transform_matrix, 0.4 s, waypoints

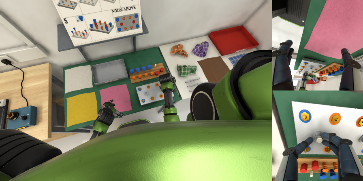R 372 -344 860, 2 6 -100, -19 98 5, 23, tips 0 -21 146, 12 19 147, -12 20 147. L 300 83 882, 12 -32 -94, 94 35 0, 126, tips 0 75 145, 12 -74 147, -12 -74 147. Base. Head -15 69. Camera 85 -14 1730, 35 -9 -93, -26 -97 0
right matrix: -0.982 -0.187 0.024 0.372 -0.185 0.981 0.058 -0.344 -0.035 0.052 -0.998 0.860; gripper: 0.023; thumb: 0.000 -0.021 0.146; index: 0.012 0.019 0.147; middle: -0.012 0.020 0.147
left matrix: -0.325 0.938 0.122 0.300 0.881 0.347 -0.323 0.083 -0.345 0.002 -0.938 0.882; gripper: 0.126; thumb: 0.000 0.075 0.145; index: 0.012 -0.074 0.147; middle: -0.012 -0.074 0.147
base: 0.000 0.000 0.000
head: -0.260 1.199

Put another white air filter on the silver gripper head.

right matrix: -0.982 -0.187 0.024 0.372 -0.185 0.981 0.058 -0.344 -0.035 0.052 -0.998 0.876; thumb: 0.000 -0.022 0.146
base: 0.000 0.000 -0.001
